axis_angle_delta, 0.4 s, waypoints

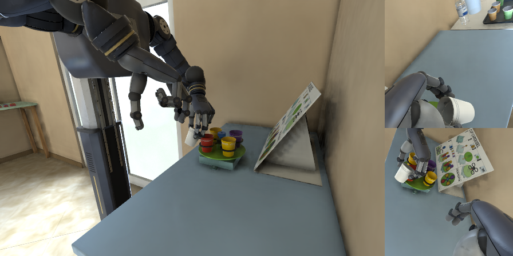R 406 -214 243, 0 0 -100, 50 87 0, 70, tips 15 4 124, 24 89 125, 6 89 125, -10 40 66, -21 39 60. L 348 36 126, -13 -16 -98, -78 62 1, 40, tips 15 -19 124, 24 -74 125, 6 -74 125, -10 -43 56, -22 -42 51. Base. Camera 634 -495 336, -46 83 -30, 88 47 -4

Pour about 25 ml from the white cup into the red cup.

right position: 0.0 0.0 0.0; gripper: 7.0; thumb: 0.0 0.0 0.0; index: 0.0 0.0 0.0; middle: 0.0 0.0 0.0; ring: 0.0 0.0 0.0; little: 0.0 0.0 0.0
left position: 0.7 0.9 0.6; rotation: -0.80 0.60 0.03 14.9; gripper: 2.4; thumb: 0.1 -1.3 -0.2; index: 0.0 0.6 -0.1; middle: 0.0 0.7 -0.2; ring: 0.0 0.0 0.0; little: 0.0 0.0 0.0
base: 0.0 0.0 0.0
